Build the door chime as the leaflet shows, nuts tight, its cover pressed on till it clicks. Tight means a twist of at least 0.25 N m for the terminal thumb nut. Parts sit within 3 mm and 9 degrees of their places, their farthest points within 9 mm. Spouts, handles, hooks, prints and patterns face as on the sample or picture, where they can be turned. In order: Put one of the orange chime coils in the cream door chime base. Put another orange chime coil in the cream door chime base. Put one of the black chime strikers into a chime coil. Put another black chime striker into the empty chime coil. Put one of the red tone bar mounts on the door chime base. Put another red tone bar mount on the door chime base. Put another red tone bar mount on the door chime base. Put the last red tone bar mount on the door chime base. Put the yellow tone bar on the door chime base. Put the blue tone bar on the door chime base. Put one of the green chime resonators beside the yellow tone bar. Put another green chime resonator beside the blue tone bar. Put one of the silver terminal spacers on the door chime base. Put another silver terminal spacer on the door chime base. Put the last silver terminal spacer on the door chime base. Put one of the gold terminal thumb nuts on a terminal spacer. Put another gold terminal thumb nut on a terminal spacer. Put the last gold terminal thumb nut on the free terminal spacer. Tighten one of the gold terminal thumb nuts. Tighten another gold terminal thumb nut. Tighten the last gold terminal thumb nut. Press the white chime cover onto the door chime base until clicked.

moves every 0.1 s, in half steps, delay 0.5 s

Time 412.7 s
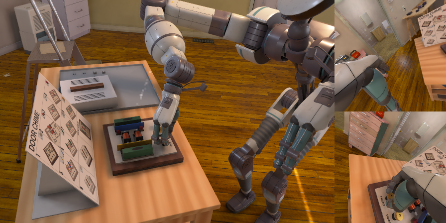C535 R505663443499600501451500413016t518539653i533573654m508577654e488582575 L580606370500600500573500569119t522514652i530370654m506370654e701592351

R498488504498448500500e511474528 Le502500498
R495484505496440498500e511480526
R495492505498440498500t500501500e506496517 Le495508495
R494492499498440500500e501502504
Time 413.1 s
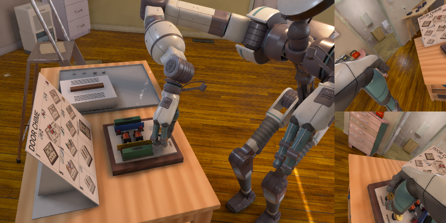C535 R505663443499600501452500413029t521533652i533581654m508584654e488582576 L580607370500600500573500569119t522514652i530370654m506370654e701592351

R498502500500442498500e496526501
R498498498498442498500e490556497
R500506500498438498500e487580490 Le502496502
R498510502500434500500
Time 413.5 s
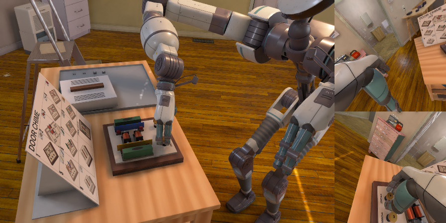C535 R504660444499600500486500401027t521534653i533581655m509582654e490579580 L580606370500600500573500569119t522514652i530370654m506370654e702592352

R500518502500430500500
R499508496500446498500
R500506498500474498500
hold
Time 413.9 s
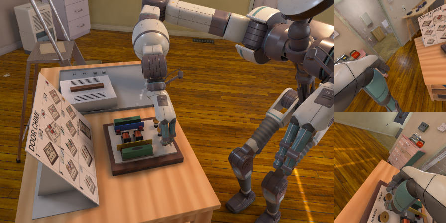C535 R504660444499600499528499404027t521534653i533581655m509582654e489584580 L580606370500600500573500569119t522514652i530370654m506370654e701593351

R502498502
hold
hold
Rt500502500i500497500m500499500
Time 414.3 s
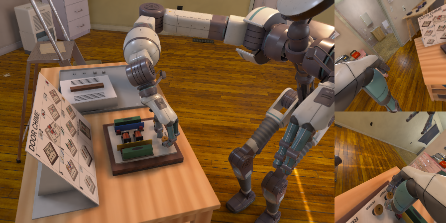C535 R503663444499600498564499424027t521534653i533581655m509582654e487594574 L580607370500600500573500569119t522514652i530370654m506370654e701592351

Rt500505500i500494500m500496500
hold
Rt500505500i500494500m500496500
Rt500504500i500499499m500496500
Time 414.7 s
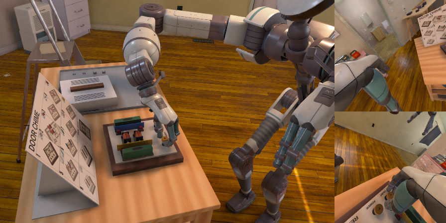C535 R504663444499600498565499424027t521534653i533581655m509582654e487595574 L580606371500600500573500569119t522514652i530370654m506370654e701592351

Rt500501500m500496500
Rt500499500i500500499m500495500
Rt501509498i499493499m500497499
Rt502523493i498486497m499492496
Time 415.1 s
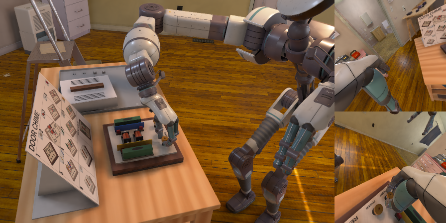C535 R504663444499600498565499424019t521538653i534577655m509579654e487595574 L580607370500600500573500569119t522514652i530370654m506370654e701592351

Rt504534487i497481494m499486493
Rt503527490i498486495m499489495
Rt503527490i497485495m500488495
Rt503528489i497483494m500487494
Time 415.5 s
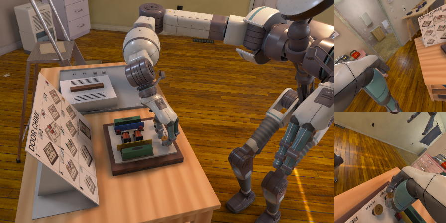C535 R504663444499600498565499424017t521539654i534577654m509576655e487595574 L580607370500600500573500569119t522514652i530370654m506370654e701592351

Rt503532487i496482493m499486493
Rt504536484i496480492m499484492
Rt504537484i496480492
hold
